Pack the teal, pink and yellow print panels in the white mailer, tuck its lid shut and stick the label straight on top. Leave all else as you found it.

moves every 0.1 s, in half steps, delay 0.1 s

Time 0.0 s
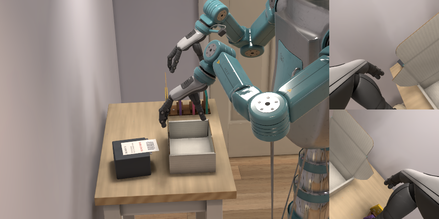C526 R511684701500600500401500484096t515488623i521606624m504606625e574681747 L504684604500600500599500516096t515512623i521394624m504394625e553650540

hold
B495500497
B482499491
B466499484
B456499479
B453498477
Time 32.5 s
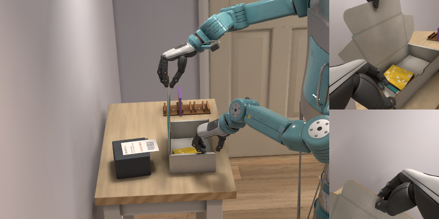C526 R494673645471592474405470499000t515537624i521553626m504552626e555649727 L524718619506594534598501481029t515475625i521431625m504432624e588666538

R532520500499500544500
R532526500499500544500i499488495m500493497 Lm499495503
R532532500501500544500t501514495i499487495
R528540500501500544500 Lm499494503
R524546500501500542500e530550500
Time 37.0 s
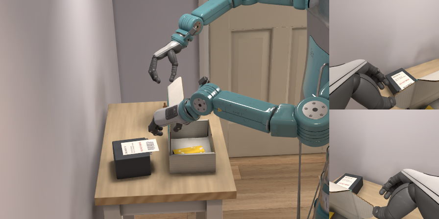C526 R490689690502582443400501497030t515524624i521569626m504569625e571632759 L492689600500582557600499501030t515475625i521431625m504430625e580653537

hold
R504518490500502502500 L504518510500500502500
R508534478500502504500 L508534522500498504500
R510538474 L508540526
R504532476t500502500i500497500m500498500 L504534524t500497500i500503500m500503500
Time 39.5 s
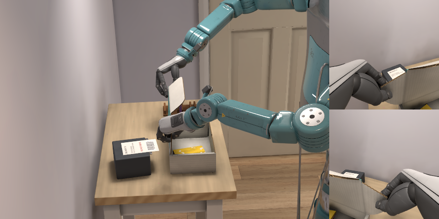C526 R493700682496582443400499506000t515538624i520550626m504552625e570640756 L494700607493582557599501511000t515460624i520448626m505447625e581660539

R522502494498546500500e510534498 L522502506502456500500
R522502492500550500500e500532488 L522502510502452500500
R524502486498552500500e490530478 L522500514504450500500i500511496m500508497
R524502482494550500500 L522500518506450500500
R524504478488544502500t505517494i500489496m501492496 L522502522512456504500
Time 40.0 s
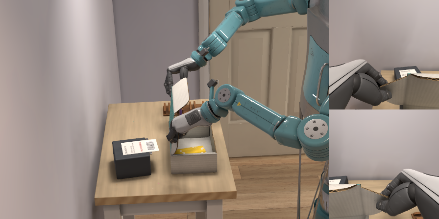C526 R497700682472582449411499546000t513538624i519549625m504554626e572649755 L499700608470582550587501550000t513460624i521449625m505445626e585669543

R524504476484536506500 L522502524516464506500
R522504474482532508500 L522504528520468508500e510532534
R518506472482532508500 L518504528520468510500
R516506470482532510500i500487495m500495498 L516504530518470510500
R514506470484530512500 L514504530516472512500
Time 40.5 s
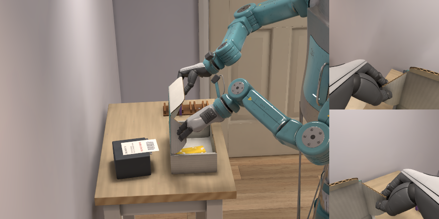C526 R502700678450573453433503574000t515538624i519550625m505551624e571658748 L503700612448572546564497577000t515460624i522447626m504448625e588678552

R512506472486528512500 L510504530514472512500t502483494i498513494m500505498
R508504472486526512500t503518493m500498499e503550452 L508504530512474512500
R506504472488524512500e509554450 L504502528510476512500
R506504474492522510500e513554448 L504502528508478512500
R506506474494522508500e513550442 L506504528506478510500
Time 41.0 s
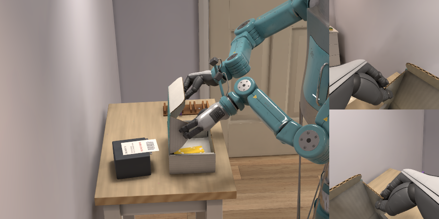C526 R504700673431560460454507589000t516537624i519551626m505550624e571670737 L505700617430561537542494591000t516461625i522446626m504449624e590685565

R508508476496522508500e515546442 L508506526504480508500
R512510482498514508500e516536460 L510508520502488508500
R514512488498504508500e520526484 L514510514502498508500
R516514492500498510500t501518493i501485494e524522496 L516514510502504508500
R520518492500496510500e526522500 L518516510500504510500
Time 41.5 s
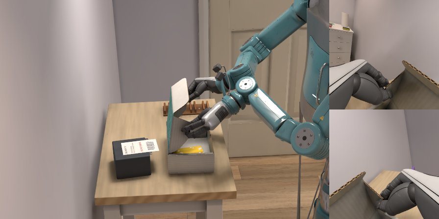C526 R506701670421554471469506595000t516538624i519552626m505550624e575680727 L507701620420554526527494596000t517461625i522445626m504448625e591689573

R522522492500496512500e528522500 L520518508500506514500
R522524494498496514500e532524500 L520522508500508514500
R522526494498496514500e538528498 L520524506500510514500
R522530494500498514500e540530496 L520528506498510514500
R520532496500498514500t499518493i499486494m500498499e538526494 L518530504498512514500
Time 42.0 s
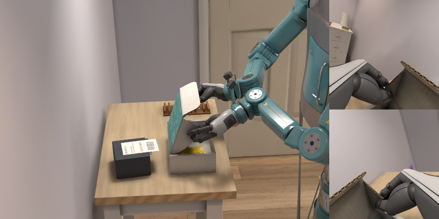C526 R511705670415543470469503595000t517538624i521552626m505551624e583686727 L512705620414544528530498596000t516461624i522445626m504448625e596691570

R518532498500498512500e534520496 L516530502498514512500t500488496i498512496m500504498
R516532498500500508500e530518494 L514530502496516510500t500496499i499504499m500501499e528508480
R514530498502502506500e526518488 L512528502494514506500t500501500i500499500m500499500e530510488
R510528498502502504500e524516488 L508526500494512504500t501501500e524508490
R508522498500502504500e520512490 L504520498496510502500t501501500i500499499m500498500e518504492
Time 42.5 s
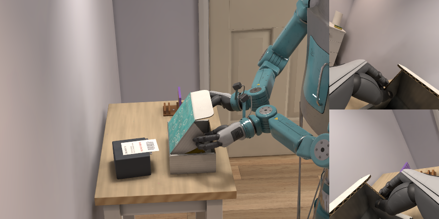C526 R515711671410533473471500596000t517538624i523552626m504552625e592692725 L516711619412534534538505593002t515462625i522443627m504447625e603693565

R504516498e512508494 L502514498t501502499i500499499m500498499
R502510498502498498500 Lt501505500i500495499m500494500
Lt500511500i500489499m500489500
Lt499511500i499487498m500487500
L498500500498500500500t499507500i498492499m500491500
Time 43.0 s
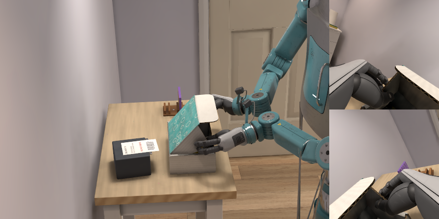C526 R516713672409531474472499596000t517538624i523551626m504552625e595693724 L517714619414534537542507591014t516468625i523437626m504440625e606694564

Li499499500
hold
L510496498
L530490496
L546486493t500505500i500495500m500495500
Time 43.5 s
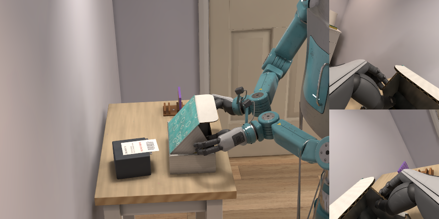C526 R516713672409531474472499596000t517538624i523551626m504552625e595693724 L517714619413534537542507591028t515475625i521431625m504431625e606694564

L548482489498502498500t500511500i500489500m500489500
L536476474494512492500t500516500i500485500m500485500
L519464454484526484500i500488500m500488500e501456406
L503454444478538476500
L495448450474544472500
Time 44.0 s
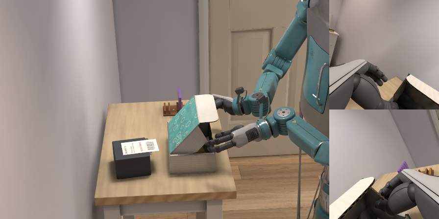C526 R516713672409531474472499596000t517538624i523551626m504552625e595693724 L527708613419541542550510586056t515489625i521417625m504417625e611691551

L488446472474546472500
L480444498474544472500
L474444524474544470500e426426473
L470442540474544470500
L469446548474544470500
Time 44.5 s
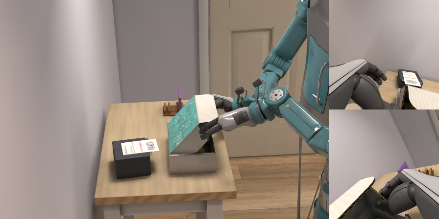C526 R516713672409531474472499596000t517538624i523551626m504552625e595693724 L525695609454570555582509557061t515491625i521415625m504415625e600670532

L469450554474546470500
L473460570474544472500
L479480592478538476500
L487502606482530480500e421476595
L493516608486522484500e437486595
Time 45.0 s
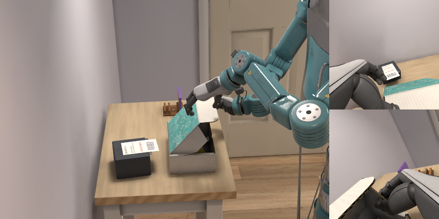C526 R516713672408531474472499596000t517538624i523551626m504552625e595693724 L519684626495588547598495520061t515491625i521415625m504415625e576656543

L497522604490518488500e451494597
L497524604490516490500e463496598
L497520590492514492500
L497514566494510494500
L500510536496506496500
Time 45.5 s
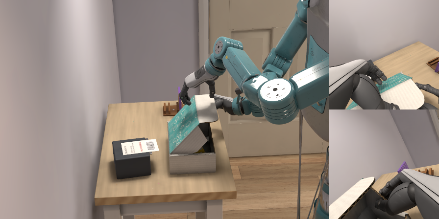C526 R516713672409531474472499596000t517538624i523551626m504552625e595693724 L518689653513592536599484504061t515491625i521415625m504415625e564654569

L500504514
hold
hold
hold
hold
L500512498
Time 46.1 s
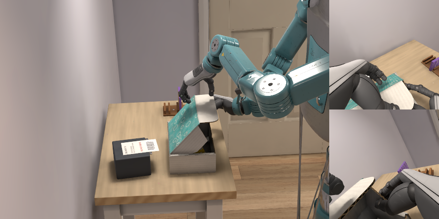C526 R516713672409531474472499596000t517538624i523551626m504552625e595693724 L518691657516593534598482502061t515491625i521415625m504415625e563653574

L502526496
Ri496486494m500497499 L502534496500500502500
L500532498
L496532498500500504500
L492530500t499500500
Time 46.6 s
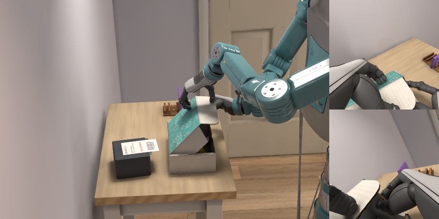C526 R516714672409531474472499596000t515538624i518551625m504552625e595693724 L519697657515593534599484502062t516492625i521415625m504415625e564656573

L490530500500500504500
Rt502514495i502488495m500498499 L486528500500500504500t499498500m500501501
Rt501505499i501496499m500499500 L484528498500500504500t500498500i500501500m500501501
Rt500499500i500501500m500501500 L482526498t500491500i500505500m500503500
Rt500499500i499501500 L482520498500500502500
